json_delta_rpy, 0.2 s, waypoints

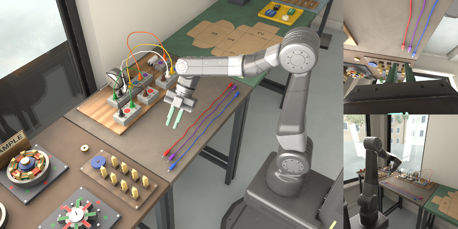R 475 187 951, 2 57 -82, -97 -19 -15, 19. Base. Camera -49 845 1839, 44 -55 -71, -80 -60 -3

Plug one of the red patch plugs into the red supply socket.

{"arm": {"position": {"x": -3.4, "y": 0.1, "z": -39.0}, "rotation": {"roll": 4.9, "pitch": 5.6, "yaw": -4.8}}}
